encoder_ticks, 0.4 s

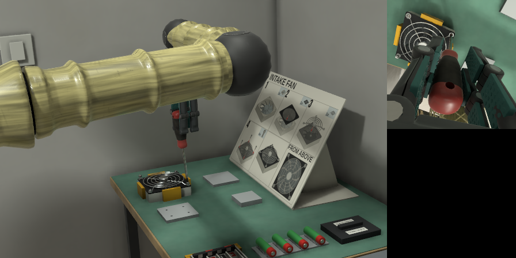R joints 92 15 88 86 -88 -89 -98, 773 126 198, 0 0 -100, -18 -98 0, 31. Torso joints 676. Base. Camera -109 -1119 631, 57 78 -28, 80 -60 -6
3093,2214,3052,3023,1046,1040,928,31,676,0,0,2048

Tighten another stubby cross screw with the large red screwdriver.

3055,2222,3094,3034,1007,1013,1476,0,681,0,0,2048
